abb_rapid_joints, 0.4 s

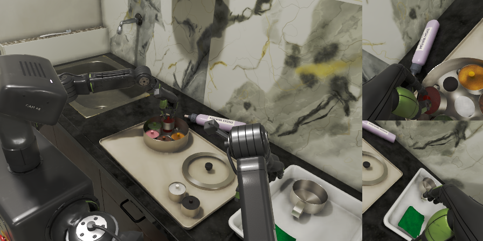R joints 93 76 -51 117 -95 98 -142, 406 -348 239, 0 0 -100, 100 0 0, 96, tips 15 -12 123, 21 106 124, 4 106 125, -13 107 122, -28 104 102. L joints 90 36 -84 71 79 -60 16, 653 179 79, 0 -2 -100, -93 36 -1, 2, tips 15 -34 125, 16 -56 126, 7 -45 64, -10 -43 57, -21 -41 52. Torso joints 332. Base. Camera -123 -557 768, 63 54 -55, 68 -73 6
T_ROB_R: MoveAbsJ [92.8,76.0,-51.1,116.6,-94.6,98.4,-142.4], vmax, fine, tool0;
T_ROB_R: g_MoveTo 96.0;
T_ROB_R: Set_thumb [14.9,-12.0,123.1];
T_ROB_R: Set_index [21.1,105.6,124.2];
T_ROB_R: Set_middle [3.9,106.3,125.3];
T_ROB_R: Set_ring [-12.5,106.7,121.6];
T_ROB_R: Set_little [-28.1,104.4,102.2];
T_ROB_L: MoveAbsJ [90.4,35.5,-83.8,70.9,79.1,-59.6,16.2], vmax, fine, tool0;
T_ROB_L: g_MoveTo 1.6;
T_ROB_L: Set_thumb [15.2,-33.9,124.5];
T_ROB_L: Set_index [15.9,-55.9,126.1];
T_ROB_L: Set_middle [6.5,-45.1,63.9];
T_ROB_L: Set_ring [-10.0,-42.6,57.2];
T_ROB_L: Set_little [-21.5,-41.2,52.1];
Set_torso [331.5];
Set_base [0.0,0.0,0.0];

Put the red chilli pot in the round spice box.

T_ROB_L: MoveAbsJ [88.6,35.6,-83.9,71.1,78.0,-57.9,16.5], vmax, fine, tool0;
T_ROB_L: g_MoveTo 0.0;
T_ROB_L: Set_thumb [15.2,-34.4,124.0];
T_ROB_L: Set_index [15.9,-55.4,125.6];
T_ROB_L: Set_middle [6.5,-44.2,64.3];
T_ROB_L: Set_ring [-9.7,-42.9,56.6];
T_ROB_L: Set_little [-21.1,-40.8,51.9];
Set_base [-0.2,0.0,0.0];
